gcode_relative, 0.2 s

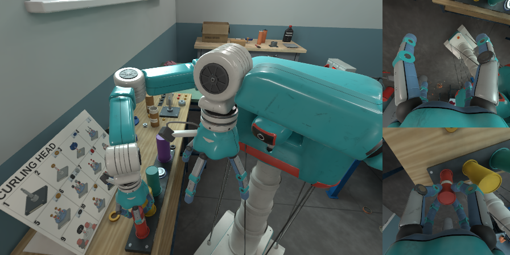R 504 -209 132, 0 0 -100, -88 47 0, 27, tips 0 -19 123, 21 0 123, 0 21 123, -20 0 123. L 418 -23 356, 0 0 -100, -1 -100 0, 126, tips 0 73 123, 73 0 123, 0 -73 123, -73 0 123. Base. Camera 661 117 663, -64 -52 -57, -64 77 2

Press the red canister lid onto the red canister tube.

T1 G91 G1 X0.4 Y-0.8 Z-6.3 A0.0 B0.0 C0.0 S12.2
